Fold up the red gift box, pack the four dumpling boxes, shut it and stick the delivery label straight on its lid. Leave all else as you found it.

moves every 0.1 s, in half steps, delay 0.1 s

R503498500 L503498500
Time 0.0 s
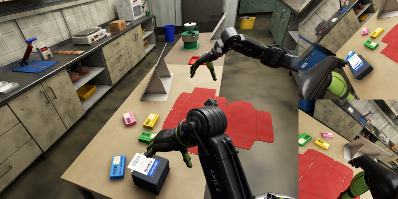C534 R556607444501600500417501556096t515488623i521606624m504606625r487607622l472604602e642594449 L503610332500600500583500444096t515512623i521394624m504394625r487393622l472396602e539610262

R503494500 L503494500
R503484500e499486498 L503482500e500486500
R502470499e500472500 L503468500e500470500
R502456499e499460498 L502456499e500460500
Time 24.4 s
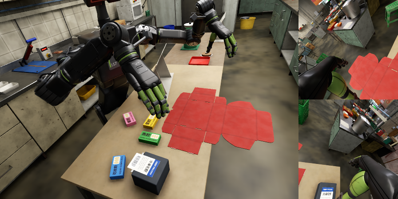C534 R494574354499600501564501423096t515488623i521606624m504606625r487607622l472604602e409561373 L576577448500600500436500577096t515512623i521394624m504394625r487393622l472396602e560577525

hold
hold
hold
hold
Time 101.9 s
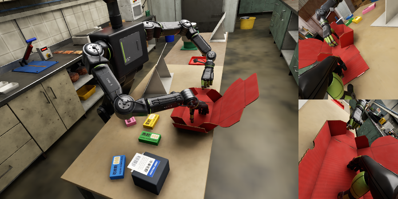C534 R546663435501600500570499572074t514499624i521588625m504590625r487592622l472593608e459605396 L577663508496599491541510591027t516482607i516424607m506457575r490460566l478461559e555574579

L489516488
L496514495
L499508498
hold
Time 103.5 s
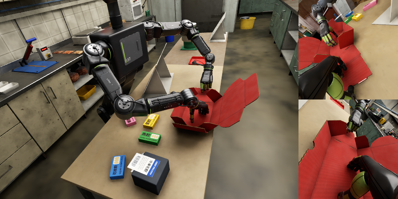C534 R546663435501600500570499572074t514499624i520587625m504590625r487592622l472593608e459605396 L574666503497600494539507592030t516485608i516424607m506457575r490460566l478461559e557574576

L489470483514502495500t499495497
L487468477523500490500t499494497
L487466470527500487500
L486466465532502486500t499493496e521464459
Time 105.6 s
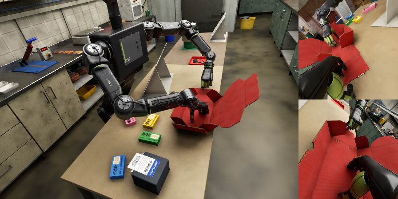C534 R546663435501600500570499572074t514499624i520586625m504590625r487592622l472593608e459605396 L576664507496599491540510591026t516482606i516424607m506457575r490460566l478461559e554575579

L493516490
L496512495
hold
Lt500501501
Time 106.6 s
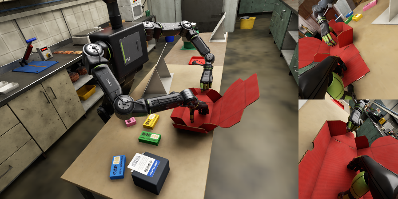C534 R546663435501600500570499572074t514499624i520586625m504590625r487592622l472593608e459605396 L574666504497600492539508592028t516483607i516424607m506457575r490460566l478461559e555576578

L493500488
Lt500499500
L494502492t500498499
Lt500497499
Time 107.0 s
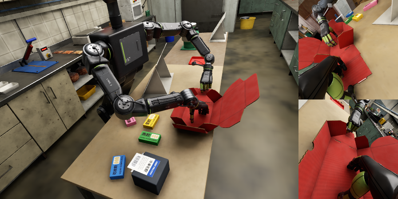C534 R546663435501600500570499572074t514498624i520586625m504590625r487592622l472593608e459605396 L574666503497600492539508592030t516485607i516424607m506457575r490460566l478461559e556576577

hold
L494498492t500496499
L493490490503502500500
L494482489506502498500e505484496
L493474488508500497500t500495498e508474494
L491470484512500496500e510472490
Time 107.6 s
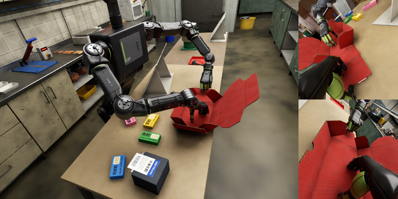C534 R546663435501600501570499572075t514498624i520586625m504590625r487592622l472593608e459605396 L574665503498600495539505592030t517485608i516424607m506457575r490460566l478461559e556575577

L490468480520502493500t499494497
L487468473526502488500
L485468467530500487500t499494496
L485470467529500488500t499493496
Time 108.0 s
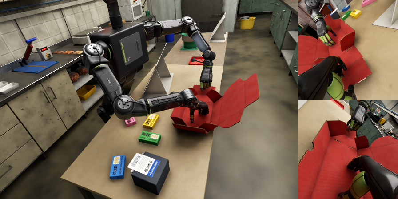C534 R546663435501600500570499572075t514498624i520586625m504590625r487592622l472593608e459606396 L573659501504600509539491591029t517485608i516424607m506457575r490460566l478461559e558568574

L485476471521500491500
Re500508507 L492482486505500496500t498493496e500498497
L500486507483500508500e482520542
L509496526471500515500t499498498
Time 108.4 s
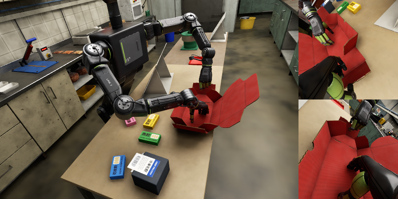C534 R546663435501600500570499572075t514498624i520586625m504590625r487592622l472593608e459606396 L571653497510597523538475589026t517481606i516424607m506457575r490460566l478461559e561563568

L514514535468500514500
L514536535468500514500t500502500
L514554535470500513500t500503501
L512550526479500509500t500504501
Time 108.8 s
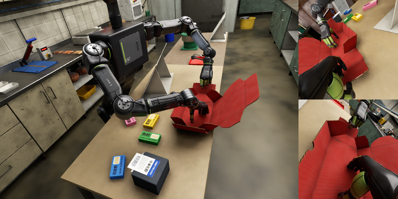C534 R546663435501600500570499572075t514499624i520586625m504591625r487592622l472593608e459605396 L573657503500600500539500592022t516477604i516424607m506457575r490460566l478461559e556570578

L505524514490500503500t501504502
hold
Lt500502501
hold
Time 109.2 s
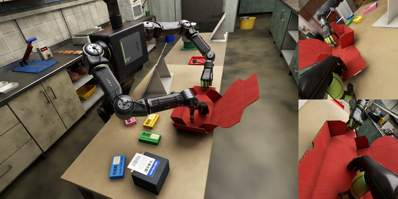C534 R546663435501600500570499572075t514499624i520586625m504590625r487592622l472593608e459605396 L575663506496599490539511591026t516481606i516424607m506457575r490460566l478461559e554575580

hold
L496510491498500501500
L492518483497500502500
L489510478497500502500
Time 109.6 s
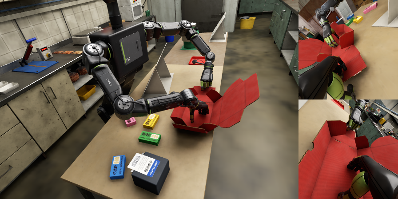C534 R546663435501600500570499572075t514499624i520586625m504590625r487592622l472593608e459605396 L575665505495599489539512591027t516482607i516424607m506457575r490460566l478461559e554575579

L489494478496500501500
L490474480488500504500
L492458483482500506500
L492448483480500507500
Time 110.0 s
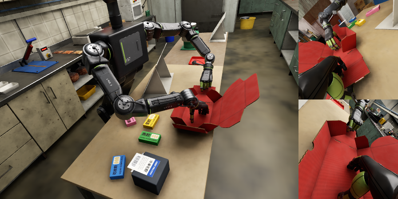C534 R546663435501600500570499572075t514499624i520586625m504590625r487592622l472593608e459605396 L573663501494599485539517591027t516482607i516424607m506457575r490460566l478461559e555577578

L490442480480500510500
L487438477482500509500
L485436471483500508500
L484432462485500507500
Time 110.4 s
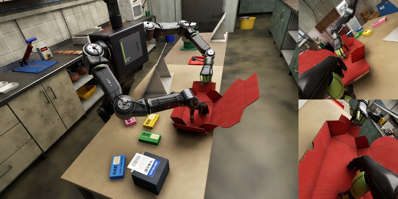C534 R546663435501600500570499572075t514499624i520586625m504590625r487592622l472593608e459605396 L570649495487594469537533587027t516483607i516424607m506457575r490460566l478461559e553575582

L480434455489500506500
L477440447492500503500
L473446438t501500499
L468458431
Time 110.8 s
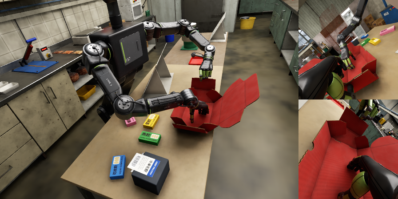C534 R546663435501600500570499572075t514499624i520586625m504590625r487592622l472593608e459605396 L566636485484591462536541584027t516483607i516424607m506457575r490460566l478461559e553574582

L467470427e524492462
L466482425502500499500
L467492424506500498500
L467502427506500498500t499500500
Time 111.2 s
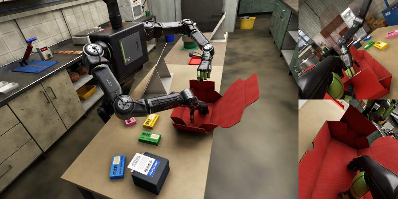C534 R546663435501600500570499572075t514499624i520586625m504590625r487592622l472593608e459606396 L560631471484591462536541584027t517483606i516424607m506457575r490460566l478461559e558572574

L469508430505500496500
L471516436505500496500e521494436
L474520447506500495500
L486514468
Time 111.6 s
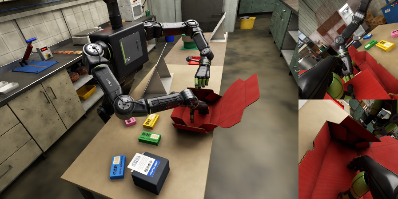C534 R546663435501600500570499572075t514499624i520586625m504590625r487592622l472593608e459605396 L553633455486594467537535586027t516483606i516424607m506457575r490460566l478461559e563572561

hold
hold
L500496507
L511486527
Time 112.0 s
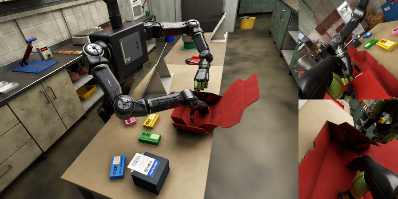C534 R546663435501600500570499572075t514499624i520586625m504590625r487592622l472593608e459605396 L552634452487594469537534586027t516483606i516424607m506457575r490460566l478461559e564571556

L519474548501498502500
L523462553503494500500
L518452547504490499500
Re501508504 L513438530508484497500e490444536
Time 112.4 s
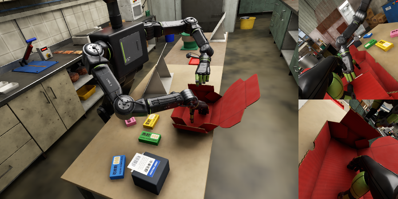C534 R546663435501600500570499572075t514499624i520586625m504590625r487592622l472593608e459605396 L555629461487594469536533587027t516483606i516424607m506457575r490460566l478461559e562568565

L506434518512480496500
L503456508508486497500
hold
hold
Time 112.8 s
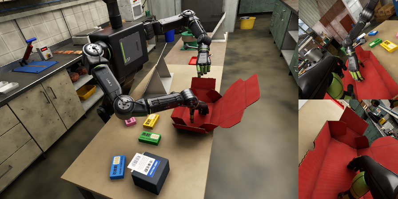C534 R546663435501600500570499572075t514499624i520586625m504591625r487592622l472593608e459605396 L557618465493596473526528593027t516483606i516424607m506457575r490460566l478461559e560558571

hold
Li500499500
Lt501504504i499493503m500499504r500500501
Lt502517512i500476507m499490521r499498514l501501505
Lt501533511i502458503m497456539r497476541l499493529
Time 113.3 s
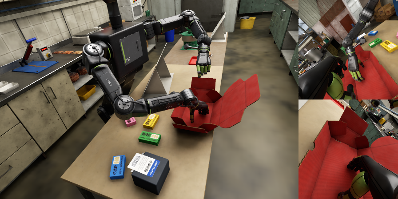C534 R546663435501600500570499572075t514499624i520586625m504590625r487592622l472593608e459605396 L558618465493596473525528593029t516483607i516422608m506456575r490460567l478461559e560558571

Lt499544500i504459497m498423531r494435545l494459545
Lt496538489i505473494m499424511r497414523l488422526
Li504486495r500438501l490425499
Lt499508492i502494497m500482493r503473492
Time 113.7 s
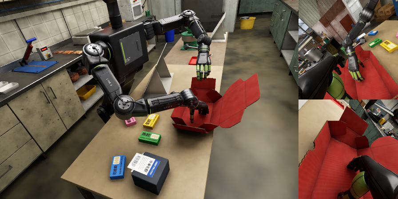C534 R546663435501600500570499572075t514499624i520586625m504590625r487592622l472593608e459605396 L558618465493596473526528593096t516528614i519376610m504387615r485403617l473424606e560558571

Lr502488493l502487489
L498498501501496502500l502494494
L500500503505484504500
L504502505508470507500l500496496
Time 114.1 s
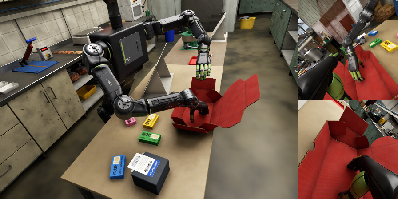C534 R546663435501600500570499572075t514499624i520586625m504590625r487592622l472593608e459605396 L557618465493596473524528593096t515536606i521370607m504370608r488371605l470379588e560558571

L505502506508464507500l500498497
L503504508508462507500e495474504
L503504508509462508500e496494505
L505504506509462508500e498512507
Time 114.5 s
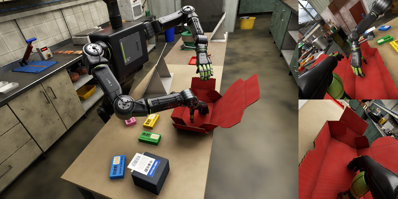C534 R546663435501600500570499572075t514499624i520586625m504590625r487592622l472593608e459605396 L558619467494597477500523597096t515536606i521370607m504370608r488369604l470377586e559551571

L505502506508462507500e499516508
L505504506508462507500
L505502504506462508500
L505504504507462510500
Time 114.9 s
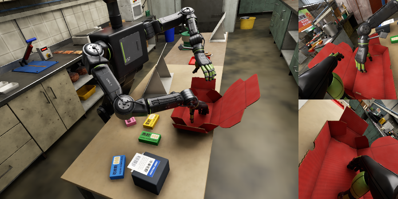C534 R546663435501600500570499572075t514499624i520586625m504590625r487592622l472593608e459605396 L559620469493598481472516595096t515536606i521370607m504370608r488369604l470377586e559554573

L504502502507462510500
L501504502507464510500
L503508500506464511500
L502512499501466514500
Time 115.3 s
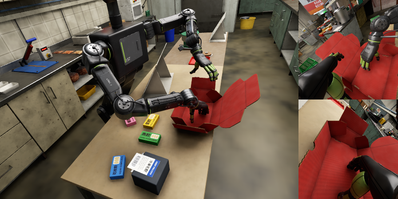C534 R546663435501600500570499572074t514499624i520586625m504590625r487592622l472593608e459605396 L560621469491598484445508583096t515536606i521370607m504370608r488369604l470377586e560556571

L501514494495468519500
L501518492493470523500
L499520488491472522500e505512486
L497520487491472522500
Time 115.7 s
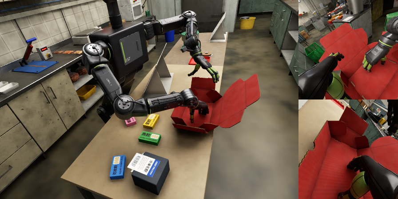C534 R546663435501600500570499572074t514499624i520586625m504590625r487592622l472593608e459605396 L560624468481596479426500567096t515536606i521370607m504370608r488369604l470377586e561559568

L497520487493470523500
L499520486491470524500
L497522487490470523500
L499518488492472519500
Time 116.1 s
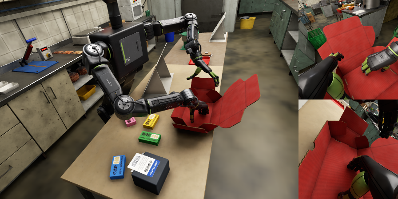C534 R546663435501600500570499572075t514499624i520586625m504590625r487592622l472593608e459605396 L560629465470590468414490550096t515536606i521370607m504370608r488369604l470377586e562563566

L498512494495482514500
hold
L500498500500500500500
hold
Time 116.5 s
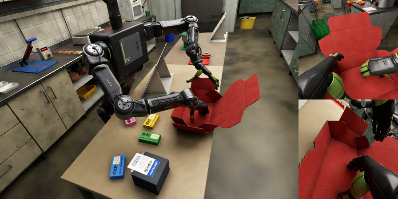C534 R546663435501600500570499572074t514499624i520586625m504590625r487592622l472593608e459605396 L559632463466585460409482538096t515536606i521370607m504370608r488369604l470377586e562566565

L498502501
L503524510
L505546519
L505548519e496516508
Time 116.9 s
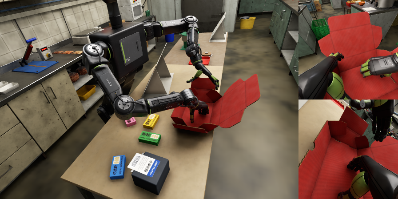C534 R546663435501600500570499572074t514499624i520586625m504590625r487592622l472593608e459605396 L560632463467585460409483539096t515536606i521370607m504370608r488369604l470377586e562567565

L500538513
L496530505
L491524502
L483514498499500498500l499497497
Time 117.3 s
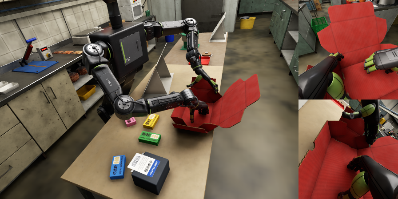C534 R546663435501600500570499572074t514499624i520586625m504590625r487592622l472593608e459605396 L560643467467585460409483539096t515536606i521370607m504370608r488369604l470377586e561570566

L474508499r498501501
L473504501r497501501l499498498
L476500498498500501500
L475502497499500498500
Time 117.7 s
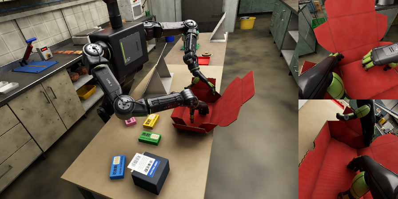C534 R546663435501600500570499572074t514499624i520586625m504590625r487592622l472593608e459605396 L556645467468586460409484539096t515536606i521370607m504370608r488369605l469374582e561573565

L475504497499500498500r498500500
L475504494l501500500
L475506494
L475506494499500498500
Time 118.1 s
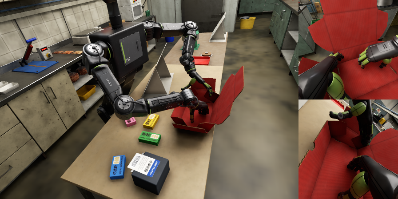C534 R546663435501600500570499572074t514499624i520586625m504590625r487592622l472593608e459605396 L551646466469586459409485539096t515536606i521370607m504370608r487369605l469374583e561575564

L478506494
L486504498l501501501
L494500499
Lr500500499
